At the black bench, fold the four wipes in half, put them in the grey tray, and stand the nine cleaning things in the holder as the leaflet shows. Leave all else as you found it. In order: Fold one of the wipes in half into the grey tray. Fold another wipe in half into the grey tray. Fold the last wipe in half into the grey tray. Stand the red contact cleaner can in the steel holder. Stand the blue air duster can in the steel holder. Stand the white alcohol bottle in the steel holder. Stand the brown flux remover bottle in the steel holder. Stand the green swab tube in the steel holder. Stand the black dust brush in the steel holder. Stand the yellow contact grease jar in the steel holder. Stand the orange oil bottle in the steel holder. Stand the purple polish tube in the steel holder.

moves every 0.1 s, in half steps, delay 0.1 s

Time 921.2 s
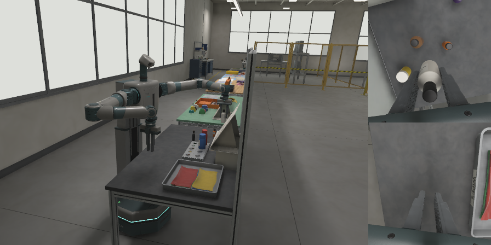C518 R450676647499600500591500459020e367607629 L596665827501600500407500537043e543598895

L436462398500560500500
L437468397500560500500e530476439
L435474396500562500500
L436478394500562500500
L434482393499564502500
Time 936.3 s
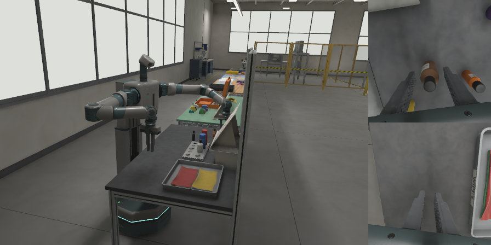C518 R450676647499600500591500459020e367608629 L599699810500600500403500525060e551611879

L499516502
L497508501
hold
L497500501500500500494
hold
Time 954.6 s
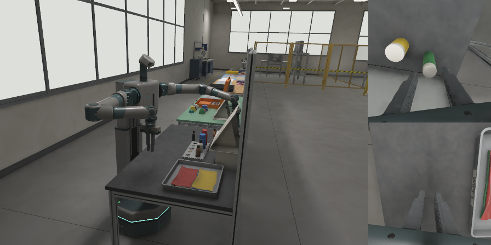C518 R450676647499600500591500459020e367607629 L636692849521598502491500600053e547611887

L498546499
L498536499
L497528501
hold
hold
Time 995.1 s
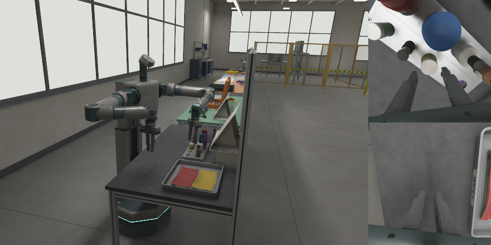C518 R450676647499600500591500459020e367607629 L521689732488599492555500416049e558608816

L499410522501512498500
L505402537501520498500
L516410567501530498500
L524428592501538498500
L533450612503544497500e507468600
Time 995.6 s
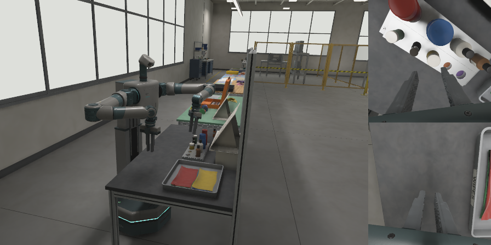C518 R449676647500600500591500459020e367607629 L522672739489599493545499411049e558598821

L538464619502546496500
L542478620504548495500
L545486619502548495500
L551496615502548495500
L557502612502548495500
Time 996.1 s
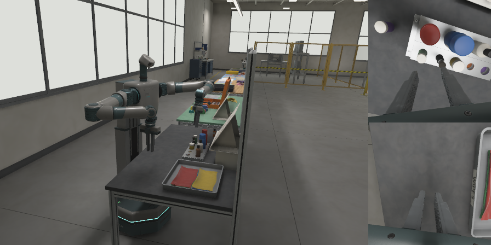C518 R450676647500600500591500459020e367607629 L530666761491600498515499401049e559594842

L565508609502548496500
L570512607501548494500e479508603
L576514603501548494500
L581516603501548494500
L581518601500546496500
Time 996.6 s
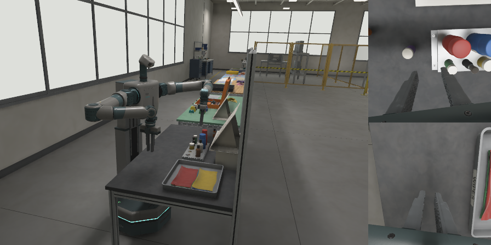C518 R450676647500600500591500459020e367608629 L543668782494600501482499402049e556596864

L583522602500544496500
L581524603498544495500
L579528602498542495500e462518588
L575534600498540495500e462514577
L572542599498538495500
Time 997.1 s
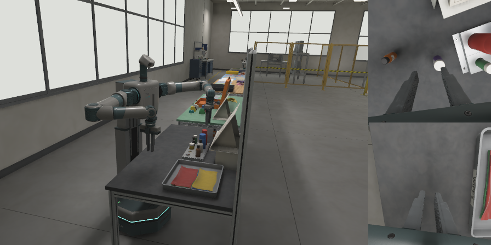C518 R450676647500600500591500459020e367608629 L559673801497600501454499411049e549600883

L571552596498536495500
L568556592498534495500
L560556585500530496500
L550550573500524496500
L539540555499518497500
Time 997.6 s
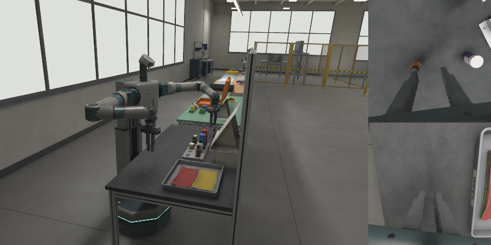C518 R450676647499600500591500459020e367607629 L573683819499600500434499425049e542604896

L529530542499514497500
L517518525
hold
L502502505
hold
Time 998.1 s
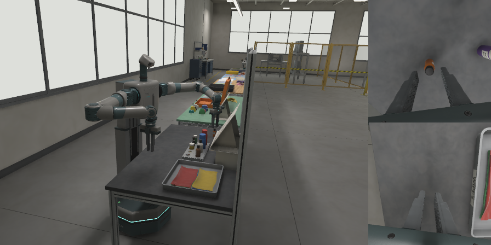C518 R450676647499600500591500459020e367607629 L578689826500600500429500430049e539606900

hold
hold
hold
L498498499
L497498497
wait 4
L497504501
L497512503
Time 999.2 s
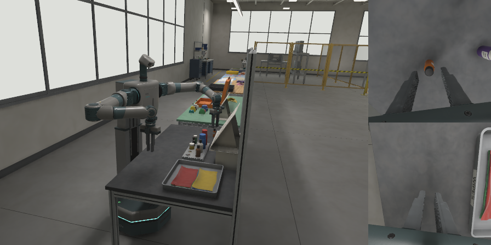C518 R450676647499600500591500459020e367607629 L578689825500600500429500430049e539606900

L498524504
L498534504
L498546504502500501500
L498554504
L499554502
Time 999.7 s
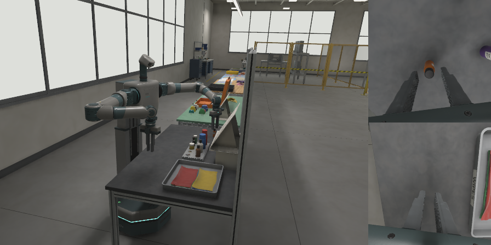C518 R450676647499600500591500459020e367607629 L578694825500600500429500430049e540608900

L497550501e507512490
L497540501e507506490
L497530501
hold
hold
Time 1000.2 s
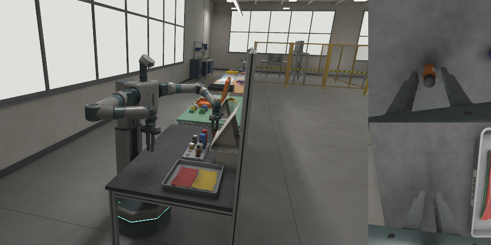C518 R450676647499600500591500459020e367607629 L578703826500600501429500430049e541611898

hold
L497500501498500499494
hold
L499500502500500500494
hold
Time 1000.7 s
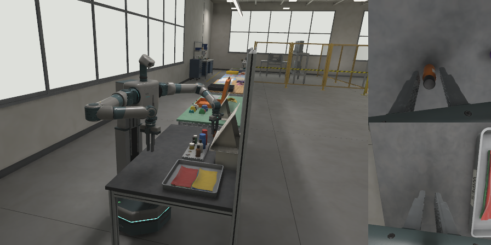C518 R450676647499600500591500459020e367607629 L578704826500600500429500430043e541611898

L500498500500500500494
hold
L497498501500500500494
L497498501
L497498501500500500494
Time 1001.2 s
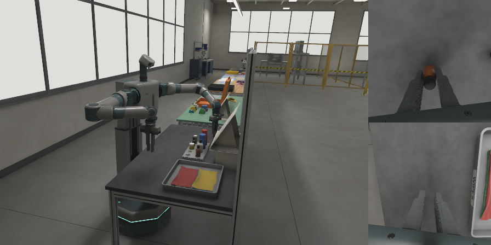C518 R450676647499600500591500459020e367607629 L578704825500600500429500430026e541611898

hold
L497498501500500500494
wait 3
L500484500
L500468500
L498444499
L493426497500502500500
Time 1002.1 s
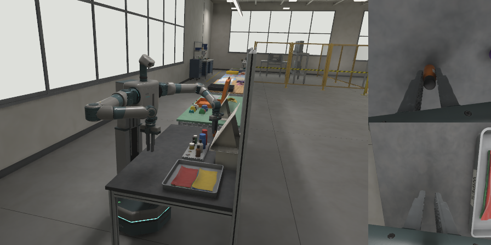C518 R450676647499600500591500459020e367607629 L578703825500600500429500430025e541610898

L475410482500508500500
L454404466500514500500
L435408446500520500500
L421418433500524500500
Re503500499 L412430423500526500500e527474460
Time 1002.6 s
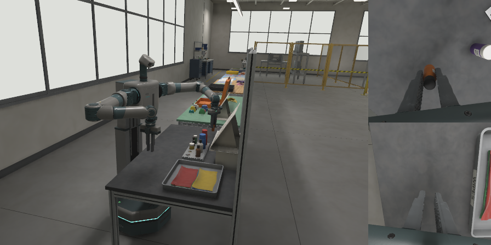C518 R450676647499600500591500459020e367607629 L572687821500600500425500434025e540606899

L408438418500528500500e532470449
L407446416499528502500
L406452413499528502500
L405458408499528502500
L407464405500528500500
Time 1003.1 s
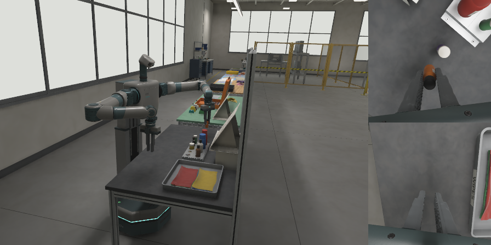C518 R450676647499600500591500459020e367608629 L555675805501600500414501449025e546601889

L411470400500528500500
L416476396499530502500e544476375
L424482388499532502500
L430488383499532502500
L438492380500534500500
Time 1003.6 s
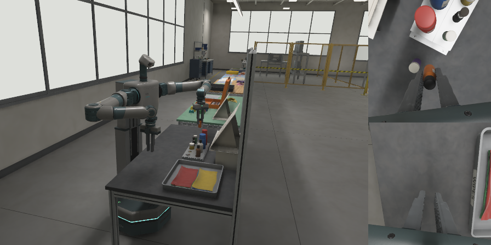C518 R450676647499600500591500459020e367608629 L538669785501600500406501467025e555597868

L441496379500534500500
L444496378500536500500
L447498375497536501500e506498353
L453498373497534501500e498498356
L457500373497532501500e490498359
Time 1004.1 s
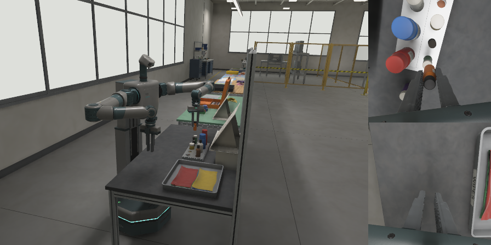C518 R450676647499600500591500459020e367608629 L527668760500600501400501490025e559595838

L461508372498530499500
L466518372498528499500
L471534375498526499500
L475550381498524499500
L482570395498524499500
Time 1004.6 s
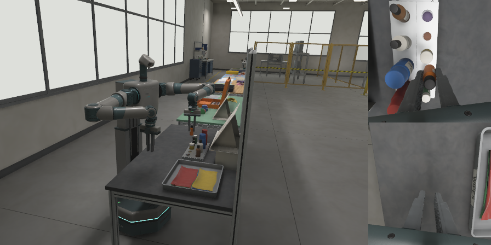C518 R449676647499600500591500459020e367608629 L520671735500600501401500511025e556597811

L489586414498522499500
L496594441498516499500
L500594467496510498500
L502578486
L501562498
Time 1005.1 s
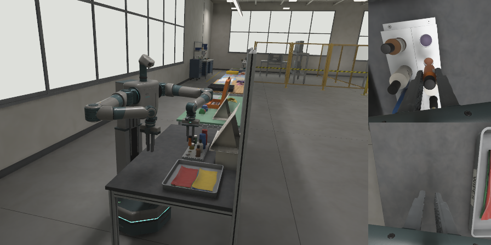C518 R449676647499600500591500459020e367608629 L517687718500600501403500524025e551607795

L500538500
hold
hold
hold
L500498504
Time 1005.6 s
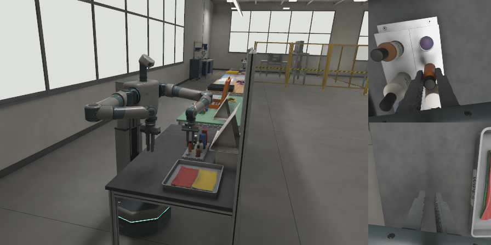C518 R450676647500600500591500459020e367608629 L518695717501600500403501525025e551613794

hold
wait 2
L500498504
hold
hold
L500502504
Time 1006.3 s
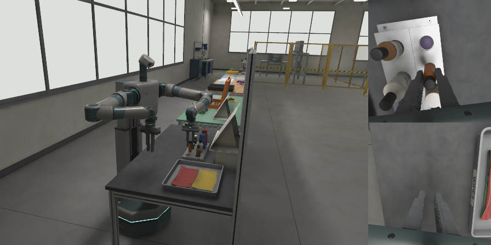C518 R449676647500600500591500459020e367608629 L518695718501600500403501525025e551613795

L500506504
L500508504
L498508504
L498508504
L498508504
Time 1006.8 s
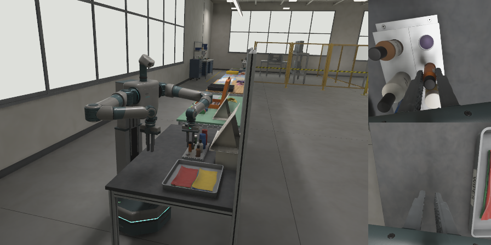C518 R450676647500600500591500459020e367608629 L518697718501600500403501525025e551614795

L499508502
L499506502
L499506502
L498506504
L498506504
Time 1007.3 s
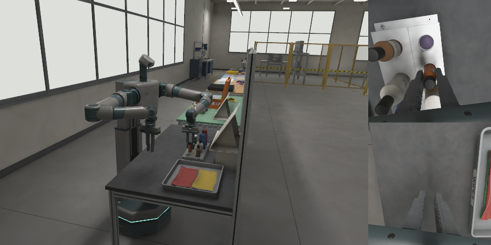C518 R450676647500600500591500459020e367608629 L518698718501600500403501525025e551615795

hold
hold
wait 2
L499504502
L499510502
L499514502
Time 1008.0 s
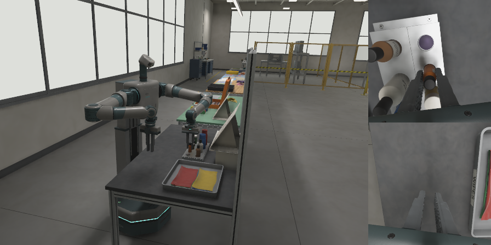C518 R449676647500600500591500459020e367608629 L518699718501600500403501525025e551615795

L499516502
L499512502
L501510503
L501506503
L500504504
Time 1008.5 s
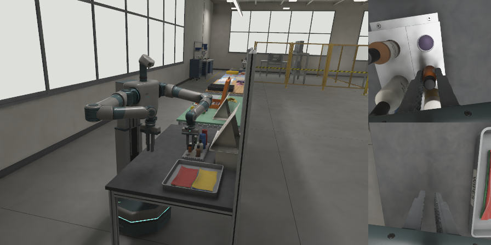C518 R450676647500600500591500459020e367608629 L518702718501600500403501525025e550617795

L498502504
hold
hold
L498500504500500500513
hold
hold
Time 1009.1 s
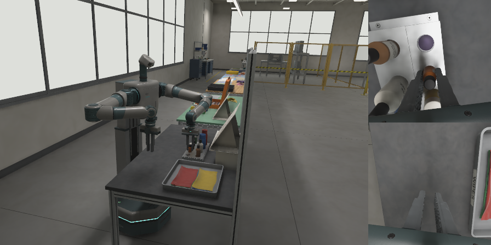C518 R450676647500600500591500459020e367608629 L518703718501600500403501525037e550618795

hold
L499492502
L499484502
L499468502e502476496
L499454502
L499442502499500502500
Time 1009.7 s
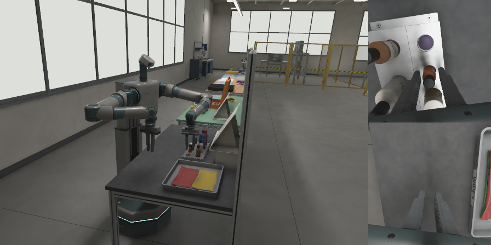C518 R450676647499600500591500459020e367608629 L518701718501600500403501525038e550617795

L498438504
L501440503
L499450502
L499464502
L498478504502502501500
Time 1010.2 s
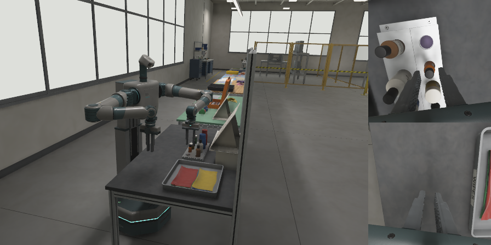C518 R449676647499600500591500459020e367608629 L518691718500600499403500525038e551610796

hold
hold
L499498502500500500500
L499498502
hold
L498490504500500500506
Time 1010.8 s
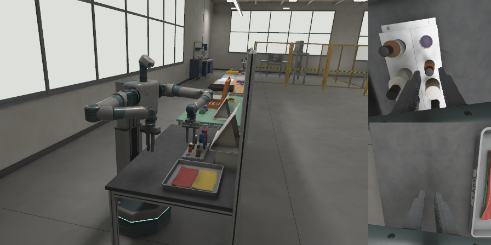C518 R450676647500600500591500459020e367608629 L518688718500600500403500525038e551608795

L497478507
L495458515498504499515
L493440525498508499500
L496428547498514499500
L503424572500522500500
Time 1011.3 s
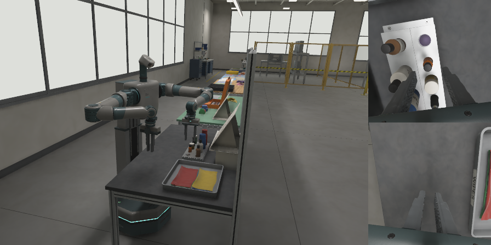C518 R450676647500600500591500459020e367608629 L517682720500600499404500527056e552605797

L510428595500528500500
L515440612502532501500
L521452624503534499500
L522464629502534501500e522476620
L528476631502536501500
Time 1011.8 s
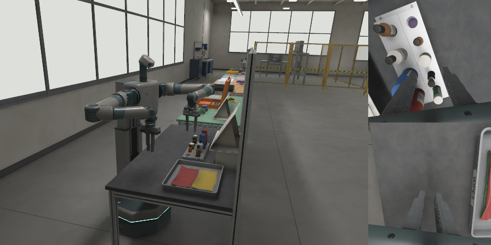C518 R450676647500600500591500459020e367608629 L520670739500600499411501546056e557597813

L532488633502538501500
L536500633502538501500
L542508629502540501500
L550514626502538501500e493512642
L554520622503540499500
